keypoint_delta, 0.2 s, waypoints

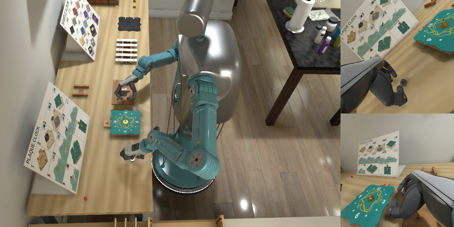R -127 1269 1046, 4 61 -79, -100 -1 -6, 15, tips 17 26 107, 17 69 108, 6 43 74. L -67 1311 728, 0 100 0, 100 0 5, 17, tips 17 -24 106, 17 -70 108, 7 -44 75. Base. Camera 1333, 7 79 61, 100 -8 0

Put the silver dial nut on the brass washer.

R500500500504500500495500500t500499500i500500500m500500500 L499507502494500502503500502t500500500i499500500m500500500
